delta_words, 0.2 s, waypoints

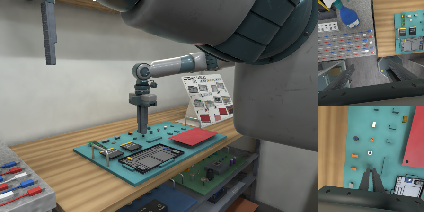R -71 299 929, 0 100 0, 73 0 -68, 12. L -270 -4 411, 0 100 0, 66 0 75, 128. Base. Camera 345, 0 20 98, 100 0 0

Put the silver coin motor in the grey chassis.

R left 7 up 11 near 75 tipaway 0 close 1 L right 0 tipaway 0 B500500500
